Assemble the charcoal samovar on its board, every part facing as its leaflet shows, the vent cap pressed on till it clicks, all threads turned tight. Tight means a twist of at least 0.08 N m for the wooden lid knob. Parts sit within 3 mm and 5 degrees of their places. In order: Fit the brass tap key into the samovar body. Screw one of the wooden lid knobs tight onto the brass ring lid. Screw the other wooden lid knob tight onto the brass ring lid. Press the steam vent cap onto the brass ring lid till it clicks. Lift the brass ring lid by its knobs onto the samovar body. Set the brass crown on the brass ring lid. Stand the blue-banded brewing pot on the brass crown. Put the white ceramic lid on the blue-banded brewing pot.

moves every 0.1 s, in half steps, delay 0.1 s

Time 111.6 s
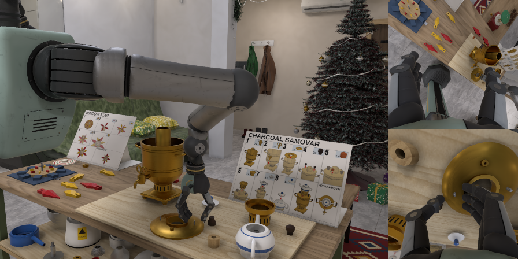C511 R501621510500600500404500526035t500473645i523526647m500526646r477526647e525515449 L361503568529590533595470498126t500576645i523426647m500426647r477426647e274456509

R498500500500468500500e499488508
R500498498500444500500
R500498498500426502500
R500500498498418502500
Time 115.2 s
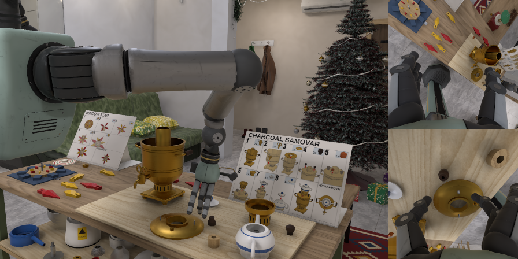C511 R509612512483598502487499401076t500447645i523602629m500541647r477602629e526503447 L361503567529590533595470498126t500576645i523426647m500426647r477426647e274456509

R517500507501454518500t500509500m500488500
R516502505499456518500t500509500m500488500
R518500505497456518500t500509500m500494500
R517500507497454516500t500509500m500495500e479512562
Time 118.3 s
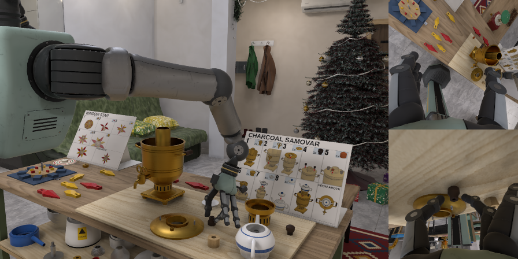C511 R516624516464591478552500415031t500474645i523602630m500523646r477602630e513515476 L361503568529590533595470498126t500576645i523426647m500426647r477426647e274456509

Rt500505500m500495500r500501499
Rt500505500m500496500
Rt500505500m500496500
Rt500505500m500495500
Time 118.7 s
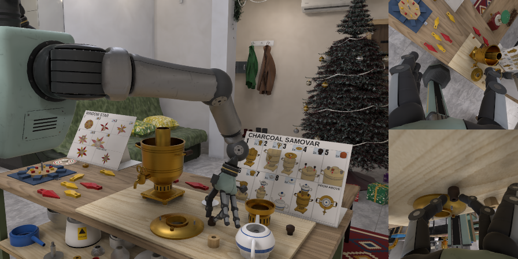C511 R516624516464591478552500415021t500479645i523601630m500518646r477601631e513515476 L361503568529590533595470498126t500576645i523426647m500426647r477426647e274456509

Rt500505500
Rt500505500m500495500
Rt500503499i500501499m500496499r500501499
Rt500505497i500499501m500491496r500499501
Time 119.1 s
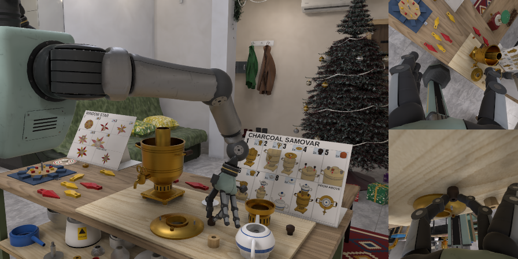C511 R516624516464591478552500415014t500484646i523601630m500515647r477601631e513515476 L361503568529590533595470498126t500576645i523426647m500426647r477426647e274456509

Rt500508496i500495504m500486494r500496504
Ri500493506m500487494r500493506
Rt500509497i500493506m500487495r500492506
Ri500494505r500494505
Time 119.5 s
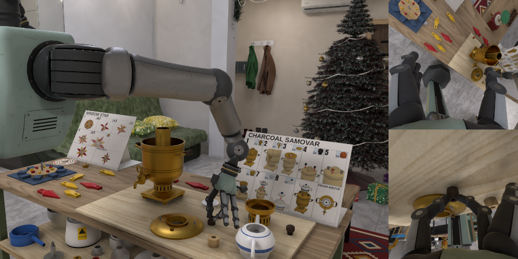C511 R516624516464591478552500415012t500484645i523597634m500514646r477597634e513515476 L361503568529590533595470498126t500576645i523426647m500426647r477426647e274456509

Ri500495504r500494504
hold
hold
R500494496
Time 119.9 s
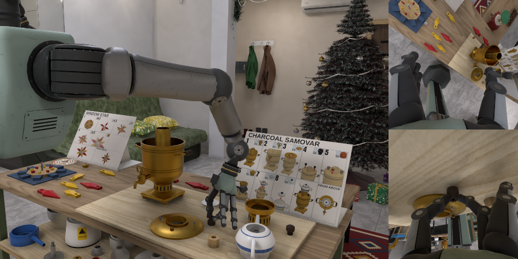C511 R516624516464591478552500415012t500484645i523590639m500514646r477587641e513515476 L361503568529590533595470498126t500576645i523426647m500426647r477426647e274456509

R500488496500500498500i500499500
R498484496500500494500
R498482498505500490500
R498484498509498485500
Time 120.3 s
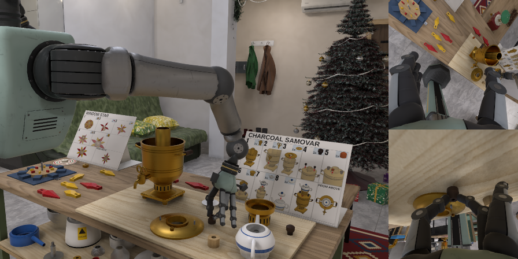C511 R517622516466591478552499415012t500484645i523586642m500514646r477584643e514513475 L361503568529590533595470498126t500576645i523426647m500426647r477426647e274456509

R498488496514498479500
R498492498518500471500
R500496498521500468500
R500498500521500466500
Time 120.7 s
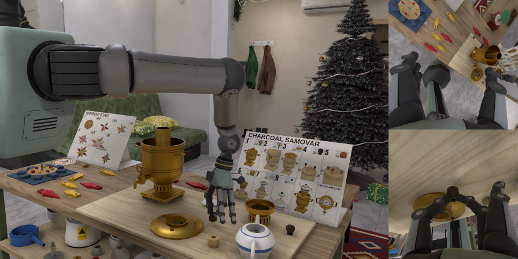C511 R517620516481597487552499415012t500484645i523583643m500514646r477584643e521507464 L361503568529590533595470498126t500576645i523426647m500426647r477426647e274456509

R498500500521500466500
R498498500521498466500
R500500498521498466500
R500500498521500466500
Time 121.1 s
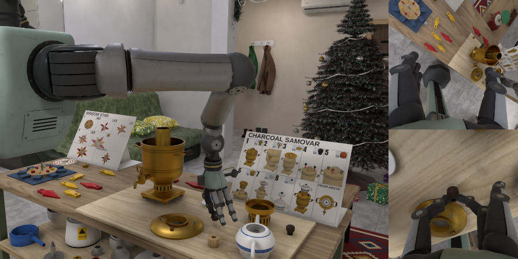C511 R517620517510599505553499415012t500484645i523583643m500514646r477584643e525505454 L361503568529590533595470498126t500576645i523426647m500426647r477426647e274456510

R498500500521500466500e503518488
R500500500521498466500e503530486
R500502498521498466500
R500502500521500466500
